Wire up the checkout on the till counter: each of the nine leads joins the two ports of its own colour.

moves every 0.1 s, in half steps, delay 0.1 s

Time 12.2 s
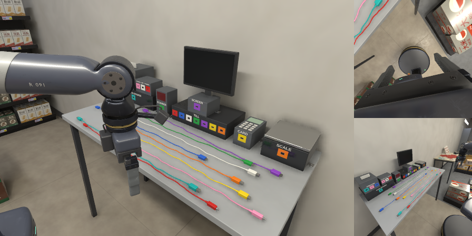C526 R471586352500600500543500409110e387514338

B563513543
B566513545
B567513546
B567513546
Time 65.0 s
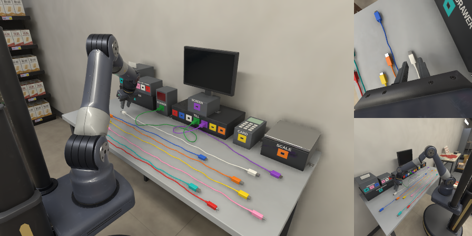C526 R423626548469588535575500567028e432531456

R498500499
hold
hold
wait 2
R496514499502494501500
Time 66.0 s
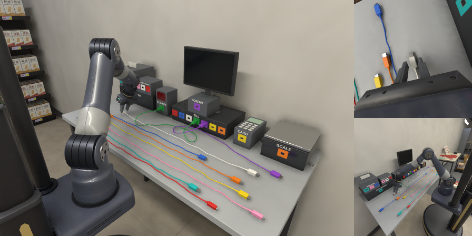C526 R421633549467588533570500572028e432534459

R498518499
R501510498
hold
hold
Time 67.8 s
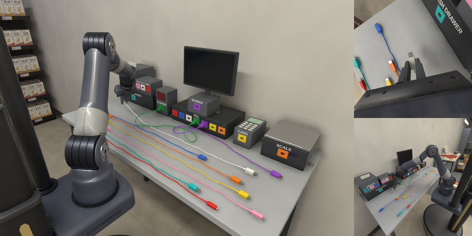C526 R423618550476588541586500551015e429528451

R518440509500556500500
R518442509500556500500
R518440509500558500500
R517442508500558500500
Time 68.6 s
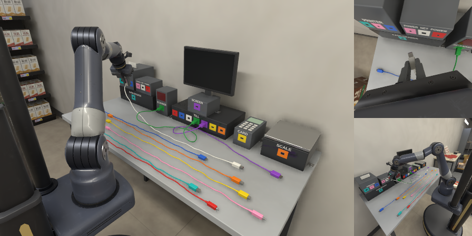C526 R431590555517588544593500464015e423525448

R541476532500548500500
R541486532500538500500
R532494524500526500500
R517498513501514498500
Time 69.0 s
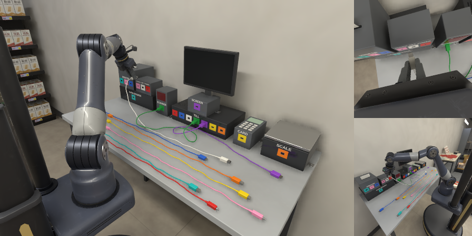C526 R439586562530588536577500437015e423531456

R508498503
R503498500
hold
hold
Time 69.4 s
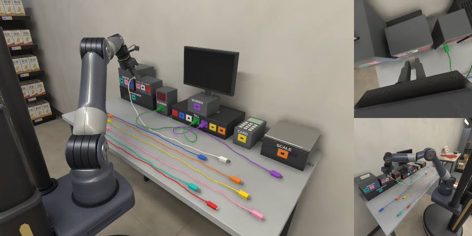C526 R441586564533588535573500432015e423533459

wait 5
R500518497
R501540496
R501560496
R501568496500500503500
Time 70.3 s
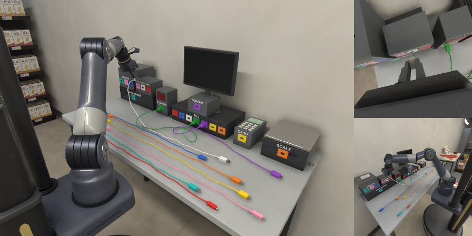C526 R441591564532588535573500432015e423534459

R501558498
R503540500
R506518505
R513504510
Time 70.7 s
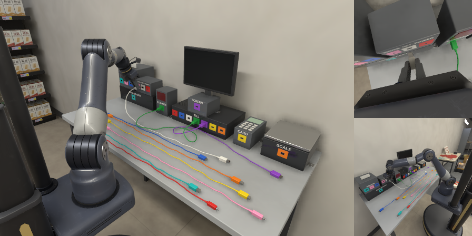C526 R442603564531588535573501432015e424535461

R513500510
R511500508
R510496510
R512496511
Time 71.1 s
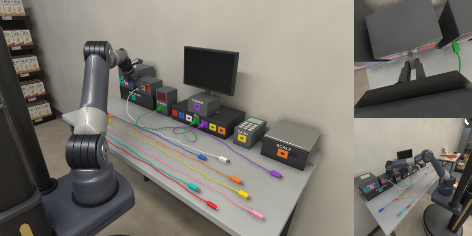C526 R444604567531588535573501432015e425537463

R515498514
R518498516501500498500
R520498520
R521498521
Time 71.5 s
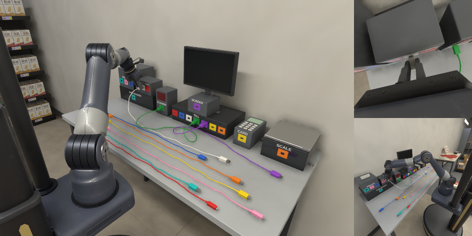C526 R446604568531589533573500432015e426540465

R520498520
R518498519
R515498514
R510498507
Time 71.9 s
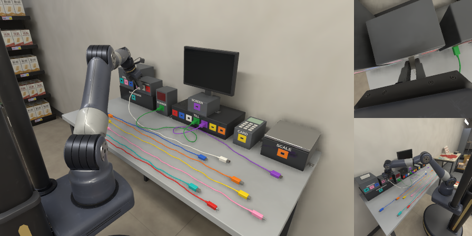C526 R446604569531589532573499432015e426541467

R503498500
R499498494
R498498493
hold
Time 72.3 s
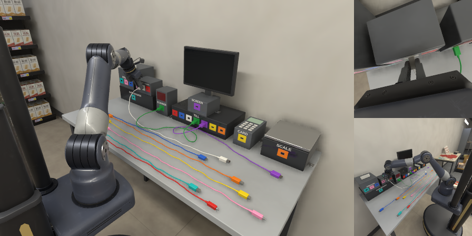C526 R446604569532588535573500432015e426539465

hold
R501498496500502500510
R501498498500502500511
hold
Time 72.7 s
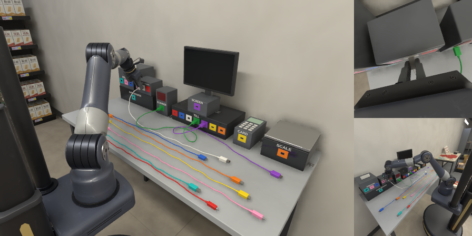C526 R446604569532588535573500432020e425539465

hold
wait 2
R500496497
R498492493
R489472482
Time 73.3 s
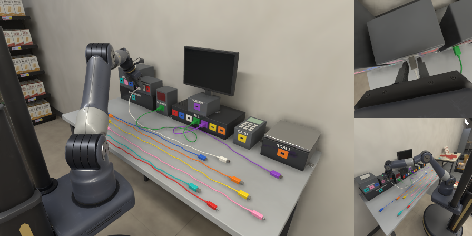C526 R446604569532588535573500431026e425539465

R475452466
R465448440500506500500
R458454417500512500500
R457472402500516500500
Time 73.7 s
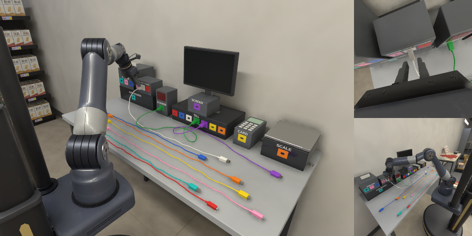C526 R441596562533588534572501430026e423532458

R464490392499520502503
R484502389497526500500
R505508388498530499500
R531514393500532500500
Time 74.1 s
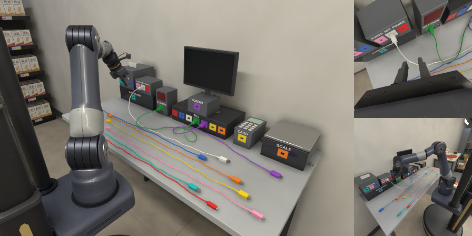C526 R434593539537588529560501420029e420521441

R555518398499534502500
R569518409497534500500
R576520417497532500500
R582522416500532500500
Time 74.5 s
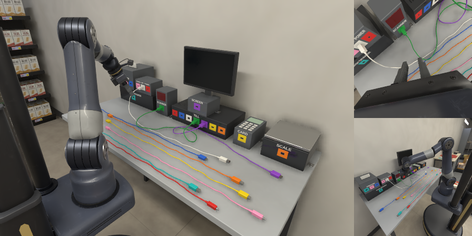C526 R443597517543588519539501408029e423516427

R582520416500534500500
R580520418500534500500
R581520421498532499500
R578520421498532499500
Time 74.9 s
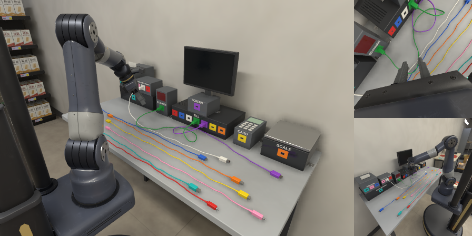C526 R463602497546588506512501401029e427513418

R580520418500532500500
R579520419500532500500
R578520421500532500500
R581520421498532499500
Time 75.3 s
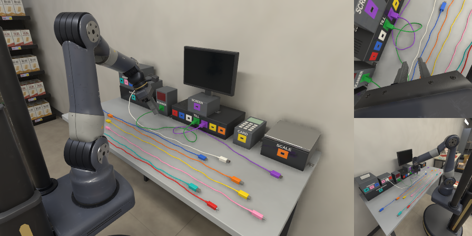C526 R480607480546588495487501401029e430513413

R578520421498532499500
R578520421500532500500
R581520421500530500500
R578522424498530499500
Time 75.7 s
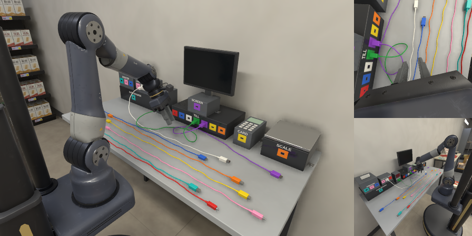C526 R498612462543589484464501407029e434513413

R575526424498530499500
R576536427500530500500
R573544430500530500500
R561548443498524499500
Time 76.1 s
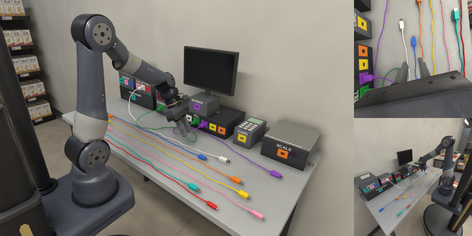C526 R514619445538589474443500418029e444515417

R544544458498518499500
R529530475498512499500
R517516488501506498500
R506506495
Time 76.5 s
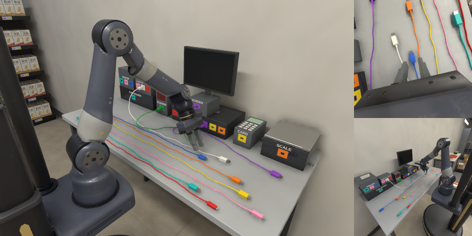C526 R522627437534589469434499425029e451518419

R500502497500500500500
hold
hold
hold
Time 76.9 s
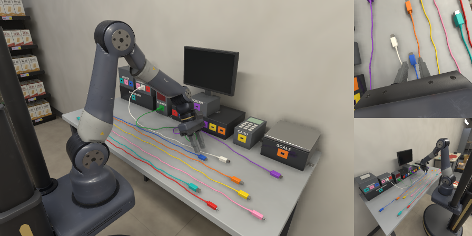C526 R523628437535589469433500426029e452518419

hold
hold
R502498501
hold
R500500500
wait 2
R505514494
